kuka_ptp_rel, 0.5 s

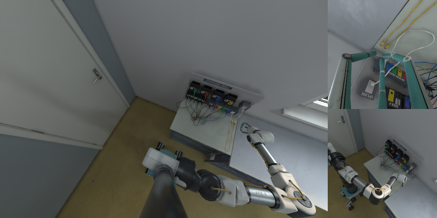R joints 96 80 -123 100 71 -31 -66, 610 -547 919, 54 6 -84, -11 99 0, 14, tips 0 -26 200, 6 3 200, -6 3 200. Torso joints 438. Base. Camera 36 12 1941, 38 18 -91, 41 -91 -1

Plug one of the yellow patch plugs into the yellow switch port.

PTP_REL {A1 -0.94, A2 -0.66, A3 0.00, A4 -0.85, A5 -0.15, A6 0.95, A7 0.28}
GRIP(12.6)
